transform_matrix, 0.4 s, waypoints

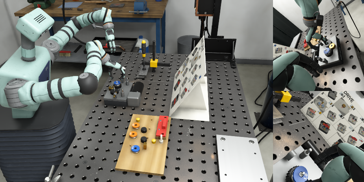R 505 53 116, 0 0 -100, 99 -10 0, 39, tips 13 12 105, 18 64 106, 4 63 105. L 467 249 193, 0 -1 -100, -36 93 0, 35, tips 13 -16 104, 18 -63 105, 3 -63 105. Camera 640 -1134 814, -2 83 -55, 100 -1 -5
right matrix: 0.100 0.995 -0.004 0.505 0.995 -0.100 0.005 0.053 0.004 -0.004 -1.000 0.116; gripper: 0.039; thumb: 0.013 0.012 0.105; index: 0.018 0.064 0.106; middle: 0.004 0.063 0.105
left matrix: -0.931 -0.364 -0.001 0.467 -0.364 0.931 -0.005 0.249 0.003 -0.004 -1.000 0.193; gripper: 0.035; thumb: 0.013 -0.016 0.104; index: 0.018 -0.063 0.105; middle: 0.003 -0.063 0.105

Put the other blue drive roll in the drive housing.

right matrix: 0.216 0.976 -0.001 0.538 0.976 -0.216 0.000 -0.099 0.000 -0.001 -1.000 0.130; gripper: 0.047; thumb: 0.012 0.010 0.105; index: 0.018 0.069 0.106; middle: 0.004 0.069 0.105
left matrix: -0.931 -0.364 -0.002 0.467 -0.364 0.931 -0.004 0.248 0.003 -0.003 -1.000 0.193; thumb: 0.013 -0.015 0.104
